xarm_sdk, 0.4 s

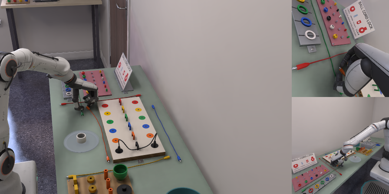R 449 442 2, 7 -24 -97, 82 56 -8, 11, tips 24 43 155, 25 90 157, 9 61 105, -14 57 94, -30 56 84. Base. Camera 306 -1035 1002, 25 81 -53, 96 -28 4
arm.set_servo_cartesian([449.1, 442.0, 2.4, -175.2, 13.8, 125.4])
arm.set_gripper_position(67)
arm.move_thumb(24.4, 43.5, 154.8)
arm.move_index(24.7, 89.8, 156.9)
arm.move_middle(8.8, 61.3, 104.7)
arm.move_ring(-14.1, 57.0, 94.0)
arm.move_little(-30.3, 55.5, 84.2)
base.move(0.0, 0.0, 0.0)

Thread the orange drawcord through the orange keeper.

arm.set_servo_cartesian([454.9, 435.8, 13.0, -176.8, 8.3, 132.6])
arm.set_gripper_position(65)
arm.move_thumb(24.3, 44.0, 154.3)
arm.move_index(24.5, 89.7, 156.2)
arm.move_middle(9.1, 60.9, 104.3)
arm.move_ring(-14.2, 57.1, 94.0)
arm.move_little(-29.6, 55.4, 84.6)
base.move(0.0, -0.1, 0.0)
